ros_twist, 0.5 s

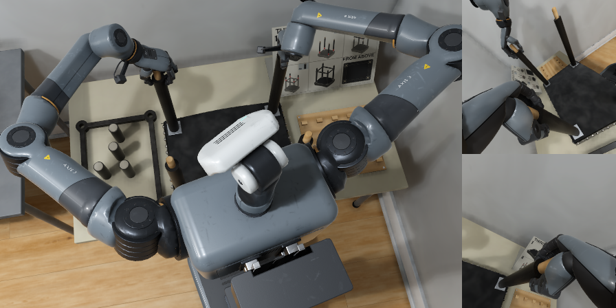R 484 -292 463, -11 3 -99, 90 -41 -12, 30, tips 15 24 123, 26 72 125, 6 70 125, -14 66 121. L 549 74 464, 2 10 -99, 13 99 10, 30, tips 17 -24 123, 26 -70 124, 6 -71 125, -14 -65 121. Base. Camera -111 105 1550, 32 -12 -94, -37 -93 0

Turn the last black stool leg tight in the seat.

right_twist: {linear: {x: 0.002, y: 0.000, z: 0.002}, angular: {x: -0.04, y: -0.01, z: -2.05}}
right_gripper: {position: 0.015}
right_thumb: {thumb_x: 0.003, thumb_y: 0.003, thumb_z: -0.001}
right_index: {index_x: 0.000, index_y: -0.002, index_z: 0.000}
right_middle: {middle_x: 0.000, middle_y: -0.004, middle_z: 0.000}
right_ring: {ring_x: 0.001, ring_y: -0.003, ring_z: 0.000}
left_twist: {linear: {x: 0.002, y: 0.001, z: -0.002}, angular: {x: 0.03, y: 0.00, z: -2.06}}
left_gripper: {position: 0.015}
left_thumb: {thumb_x: -0.001, thumb_y: -0.004, thumb_z: 0.000}
left_index: {index_x: 0.000, index_y: 0.004, index_z: 0.000}
left_middle: {middle_x: 0.000, middle_y: 0.003, middle_z: 0.000}
left_ring: {ring_x: 0.000, ring_y: 0.000, ring_z: 0.000}
cmd_vel: {linear: {x: 0.000, y: 0.000}, angular: {z: 0.000}}
